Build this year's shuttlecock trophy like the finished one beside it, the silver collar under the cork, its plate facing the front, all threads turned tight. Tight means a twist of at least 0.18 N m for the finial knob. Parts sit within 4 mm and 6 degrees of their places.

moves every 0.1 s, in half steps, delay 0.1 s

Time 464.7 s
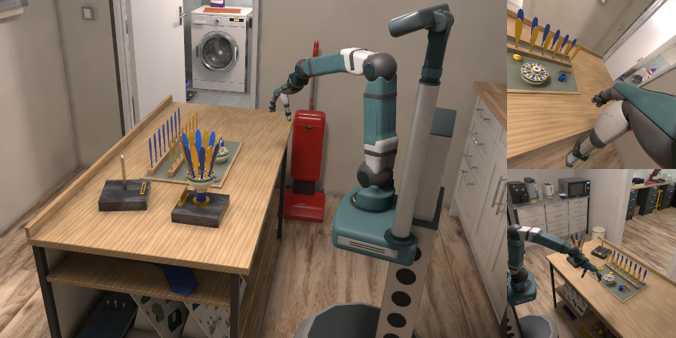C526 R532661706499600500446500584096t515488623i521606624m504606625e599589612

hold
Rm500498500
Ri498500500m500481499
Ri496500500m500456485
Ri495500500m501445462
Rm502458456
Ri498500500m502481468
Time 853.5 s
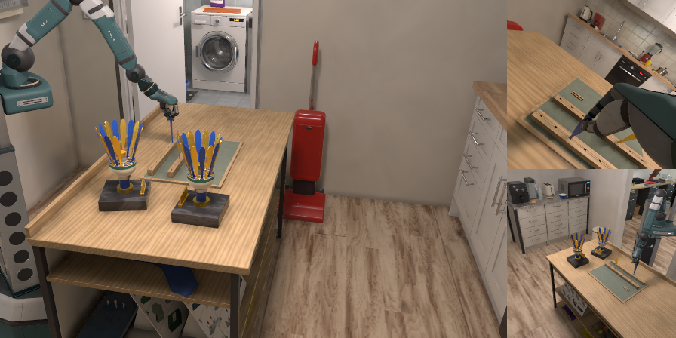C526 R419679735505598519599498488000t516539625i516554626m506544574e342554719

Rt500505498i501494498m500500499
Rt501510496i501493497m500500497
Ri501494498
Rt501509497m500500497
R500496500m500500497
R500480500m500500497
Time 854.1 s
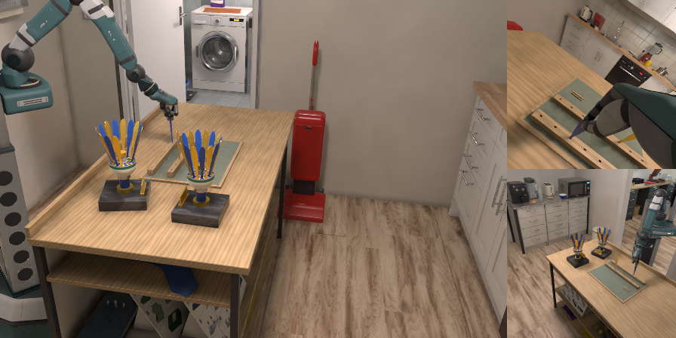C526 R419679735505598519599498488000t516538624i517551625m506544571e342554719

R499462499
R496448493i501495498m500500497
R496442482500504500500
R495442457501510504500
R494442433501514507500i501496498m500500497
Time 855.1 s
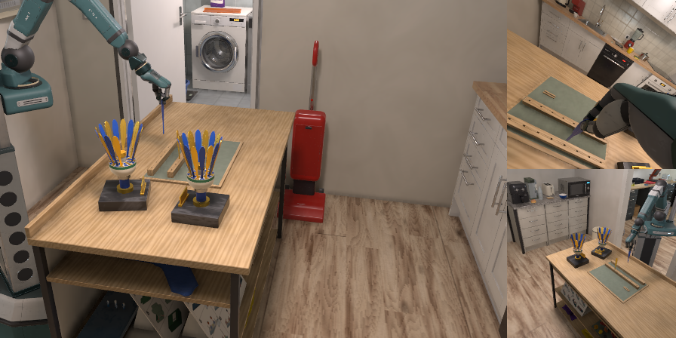C526 R416653710501598519595505469000t515538625i517550625m506545563e324540709

R489444405501520510500
R489442405501520510500
R489442405500520508500
R490442406501518507500
R490442406503518509500
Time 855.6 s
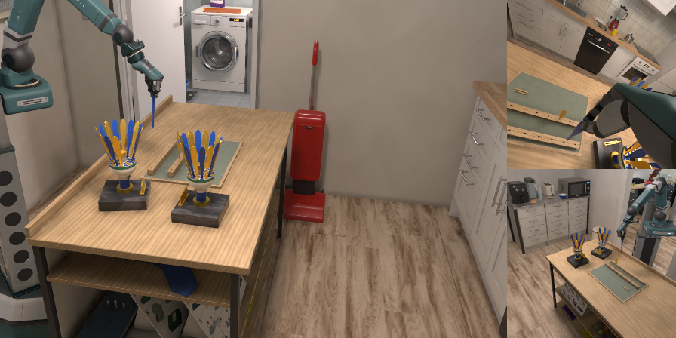C526 R413638686497598521587513452000t515538625i517550625m506545562e316536703

R489442408503520509500
R488442406503520509500
R488440406503518509500
R489440408503518509500t502510497i500497499
R488442406503518509500
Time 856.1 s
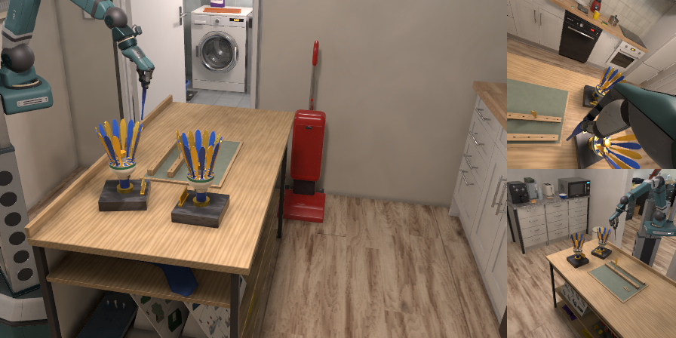C526 R410621662493597525576521438000t515538625i517550625m506545562e312535698

R488446404504518507500
R488454401504520507500
R486470399506520506500
R488502401503522503500
R486536405501522499500
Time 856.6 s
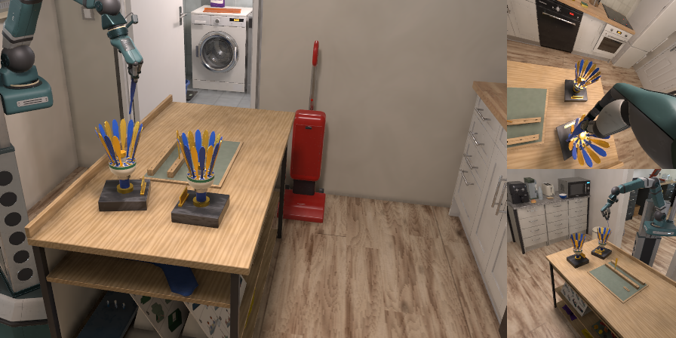C526 R407610637492595530562528426000t516538624i517551625m506545562e316539689

R487562415500520497500
R489576425500520494500
R490582429499520493500
R489580433499518493500
R490572446500516494500
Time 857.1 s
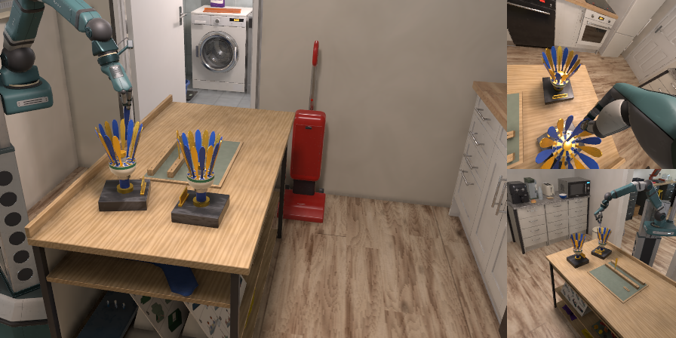C526 R404628617502595531548527416000t516538624i517551625m506545562e321546678

R491564459500512497500
R495554474500506497500
R497542489
R497522497
hold
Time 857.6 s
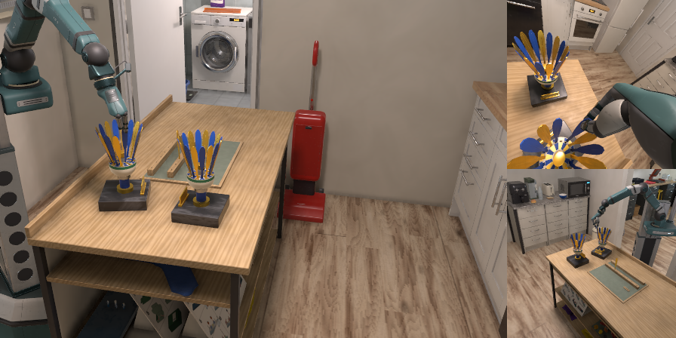C526 R403643609506595531542526413000t516538624i517551625m506545562e324552672

hold
R500500500500500500500
hold
R500504503
R500508506
hold
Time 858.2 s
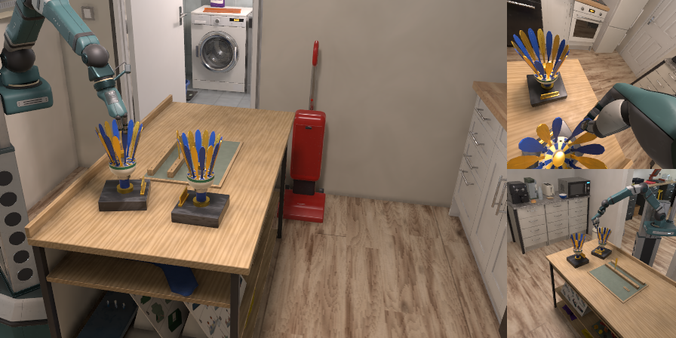C526 R403643609506595531542526413000t516538624i517551625m506545562e324552671

hold
hold
R500508500
R500514500
R499514499
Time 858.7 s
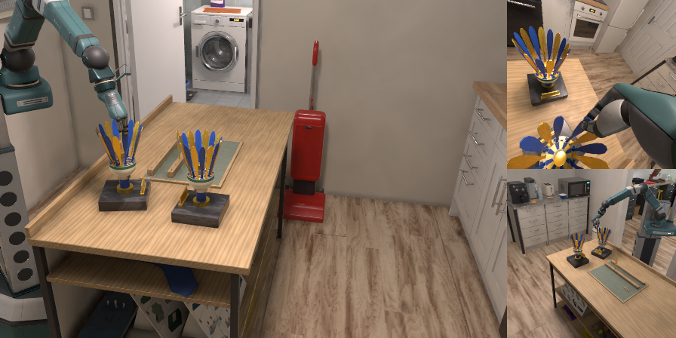C526 R403645610506595531542526413000t516538624i517551625m506545562e325552671

R500510497
R500510497
R499512499
R497514500
R499514501
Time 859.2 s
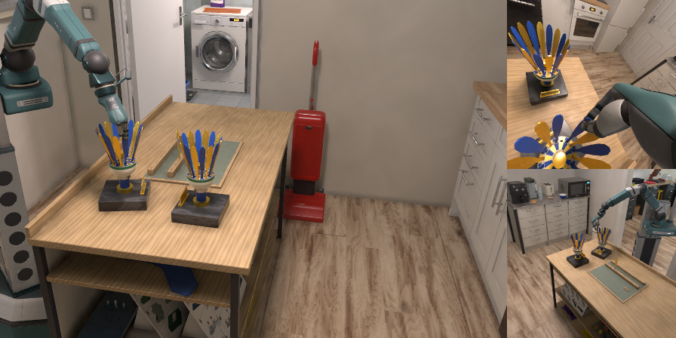C526 R403648609506595531542526413000t516539624i517551625m506545562e326553670

hold
hold
hold
Rt502507498i501497499
Rt500502500i500499500
Rt500499500i500501500
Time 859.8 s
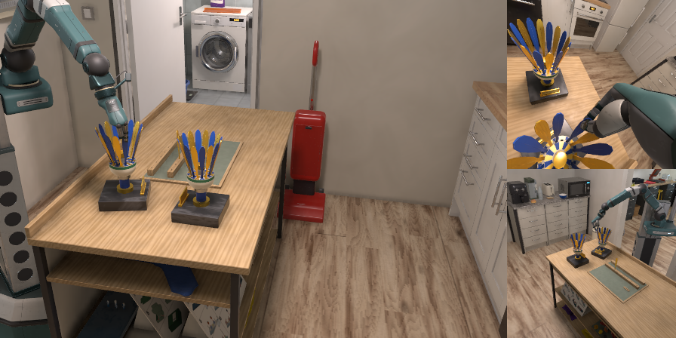C526 R403650609506595531542526413000t516538624i517551626m506545562e326554670

Rt500497500i499503501
Rt500495500i499505501
Rt500491499i498514500m500499505
Rt500494499i499511499m500498507
Rt500499500i499509500m500499508
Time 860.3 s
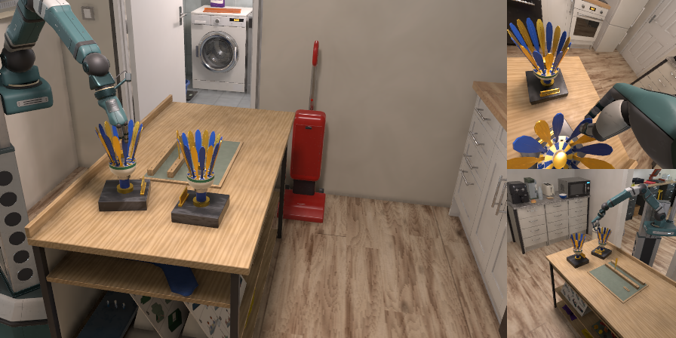C526 R403650609506595531542526413005t515531624i516558626m506544565e326554670

Rt500502500i500502500m500500505
Rm500500505
R500498500m500500502
R503482494m500500502
R509466492m500500501
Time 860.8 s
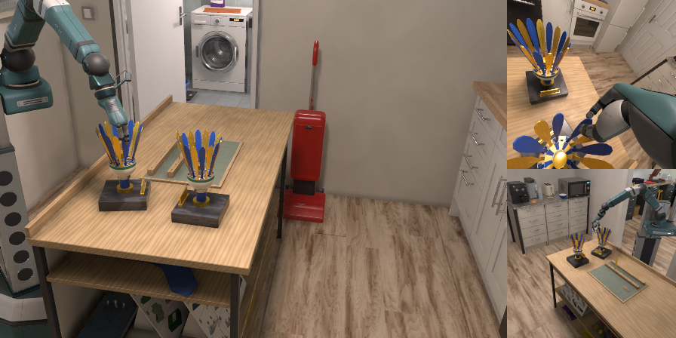C526 R403649609506595531542526413006t515532624i516562626m506543573e326554670

R518458505499496499500
R528460526496488499500t500498500i500502499m500500501
R539474557493480498500
R544488583492474497500
R543502597490470496500
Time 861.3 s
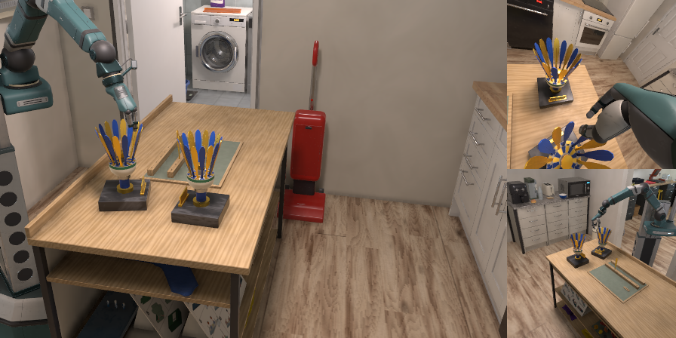C526 R410641616504596528551522417008t515530624i516563625m506543574e326551674

R541508603490470496500
R535518605492470497500
R531526604492470497500
R529534602492470497500
R528538604490470496500
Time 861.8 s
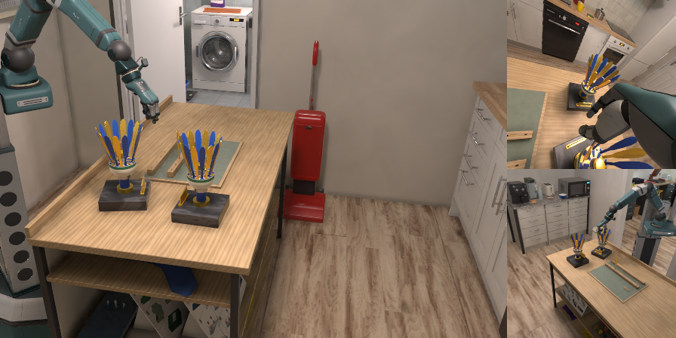C526 R419645642500598520573513433009t515530624i516564625m506543574e327547685

R526540602490470496500
R525542601492470497500
R525542601492470497500
R526540602492470497500
R526538602490468496500
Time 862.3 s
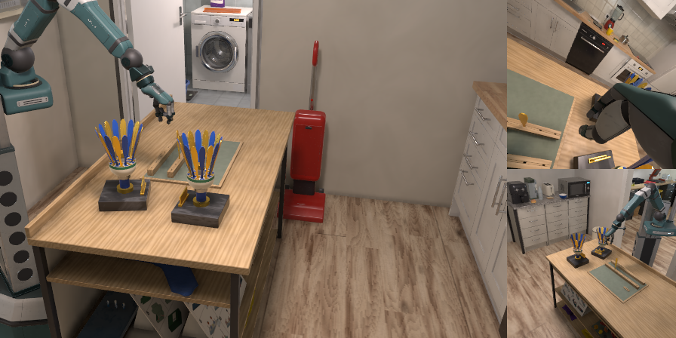C526 R426656668499599511589506455009t515530624i516564625m506543574e332548693

R526536602490468496500
R525534598493470496500
R520536589494474497500
R513540562496482499500
R508542534499490499500
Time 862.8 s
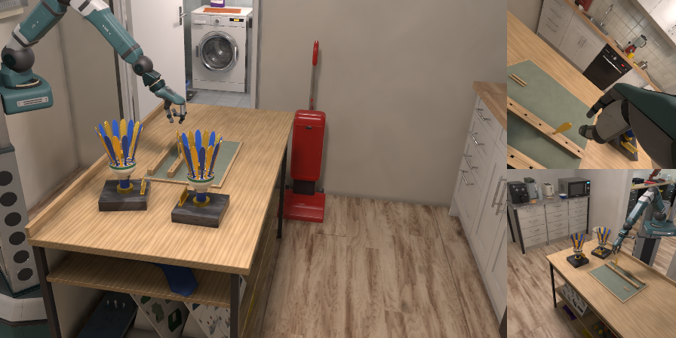C526 R432666692500600503598501480009t515530624i516564625m506543574e339552701

R504528513
R501510504
hold
hold
R499514501499498496500
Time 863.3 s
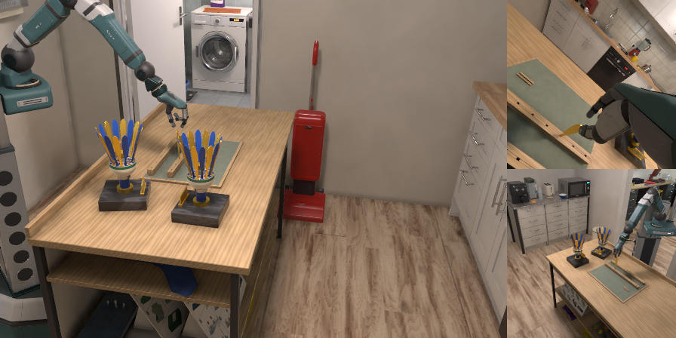C526 R433671694500600503598500483009t515530624i516564625m506543574e343555703

R496528501497496491500
R496530501t500504499i500498499m500500499
R497524500t500502500i500498500m499500500
R500520500t500503500i500499500m500500499
R500518500500500500500t500505499i500496499m500500497
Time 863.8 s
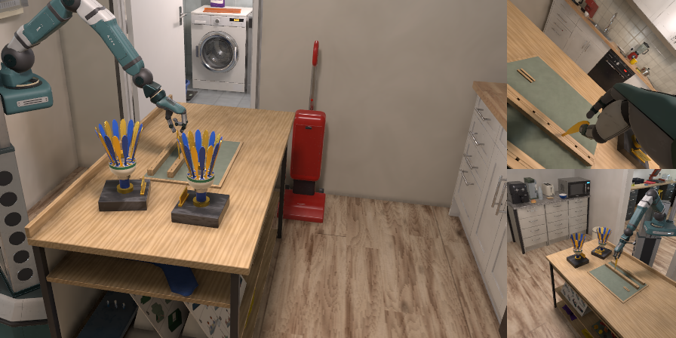C526 R432677695504600501599496484006t515532624i516562625m506543574e345558702

R500510500t500500501i500499501m501500500
Rt500501500i500499500m500500501
Rt500497501i500501501
Rt500504499i500498499
Rt500504500i500498500
Ri500497500
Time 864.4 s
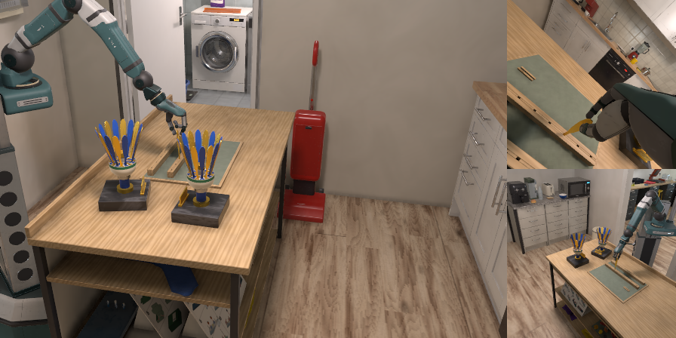C526 R432679695504600501599496484004t515533624i516561625m506543574e346559702

Rt500503501i500498501
Rt500504500i500497500
Rt500504500i500496500
Rt500505500i501495500
hold
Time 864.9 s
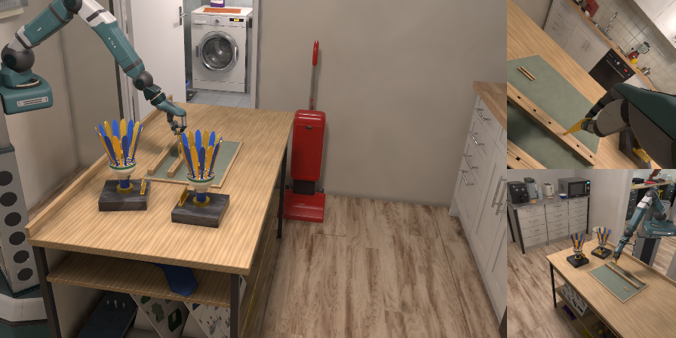C526 R432679695504600501599496484000t515540624i516556625m506544574e346559702

Rt500502499i500499499
Rt500506498i500495498m500500499
Rt501508497i501493497m500500497
hold
Ri501492497m500500497
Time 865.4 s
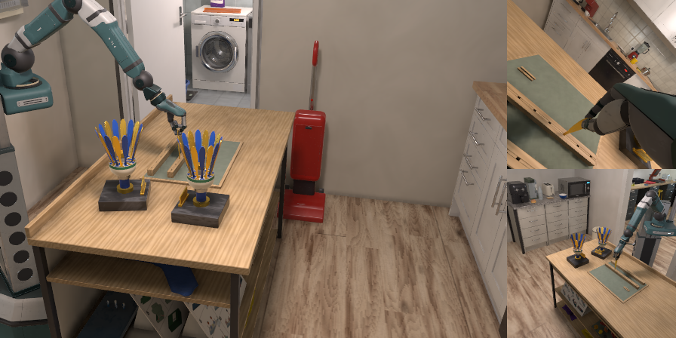C526 R432679695504600501599496484000t515542624i516555625m506544573e346559702

R500490500m500500497
R500470500i501493498m500500497
R499454496m500500497
R497446486501502501500
R495450460501508504500m500500497
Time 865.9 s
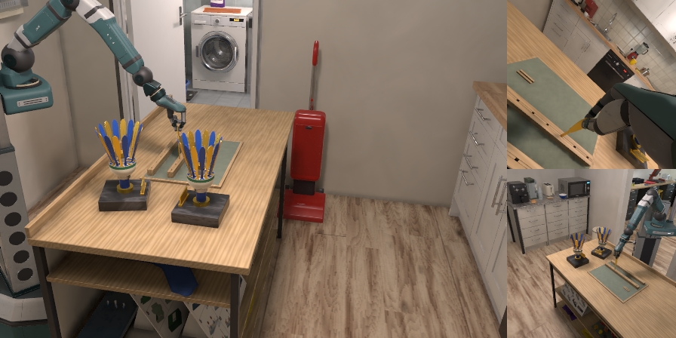C526 R432673694504600501599496484000t516542624i516555625m506544568e343556702

R493460429501514510500
R489468405504518513500
R488470395504520516500m500500497
R488468392504520516500
R486466391505520514500
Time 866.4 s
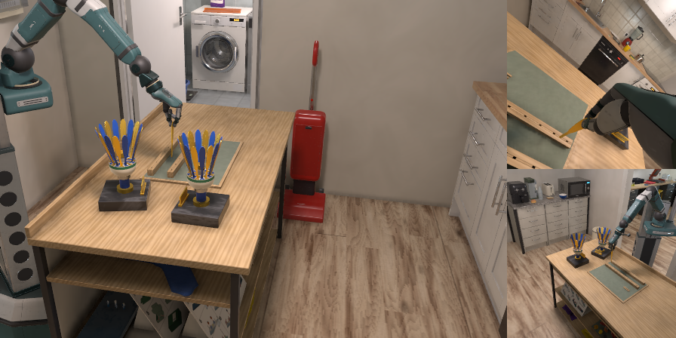C526 R430663676495600504596505471000t515542624i516555625m506544565e338552696

R486464391505520514500
R486462391505520514500
R486462391507520513500
R486462391507520513500
R486464391507518513500
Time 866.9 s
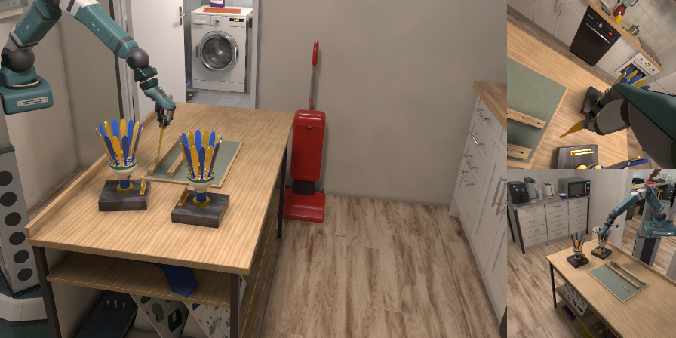C526 R426653648484598511587520455000t515542624i516555625m506544563e337554685

R484470391507518513500
R478474391507518513500
R472476393507516513500
R463474410508516511500
R455472436508514511500
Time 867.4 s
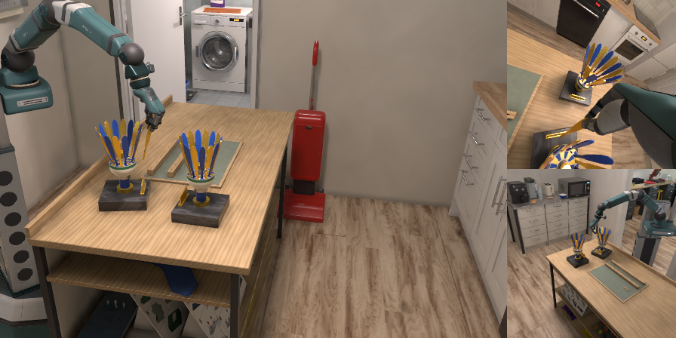C526 R420645620475594521575533443000t515542624i516555625m506544563e339565671

R460484464507510510500
R478510485504506504500
R492524497
R497518500
hold
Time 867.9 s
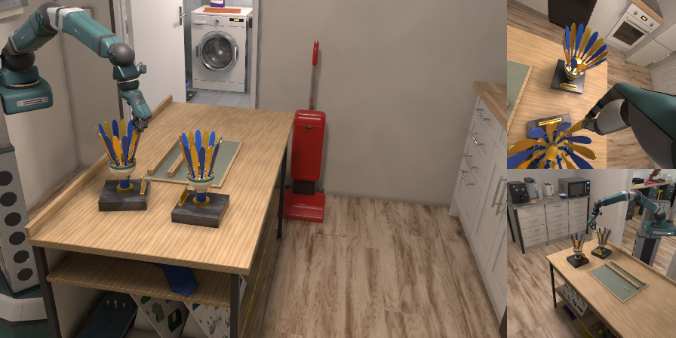C526 R412644611471591529568541439000t515542624i516555625m506544563e337568666

R500500500
hold
hold
R501504501
R503508500
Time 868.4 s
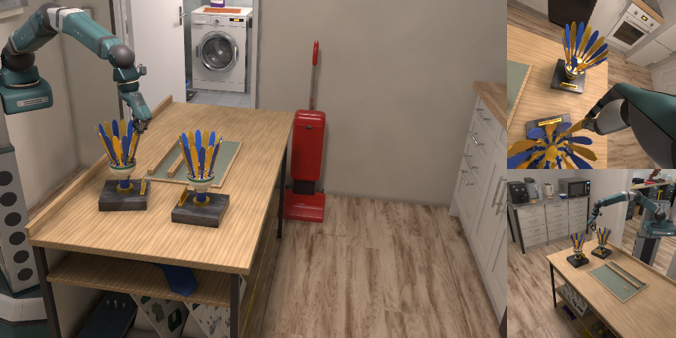C526 R413644611471591528568541439000t516542624i516555625m506544563e338568666

R503508500
hold
hold
hold
hold
R499506499
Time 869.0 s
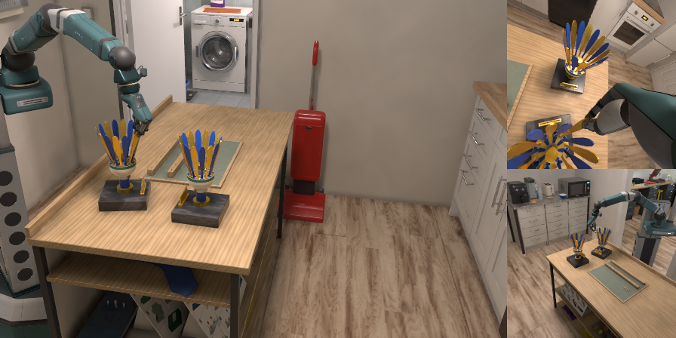C526 R413646611471591528568540439000t516542624i516555625m506544563e338569666

R497512497
R499510499
R500506503
R496502507
R490500510
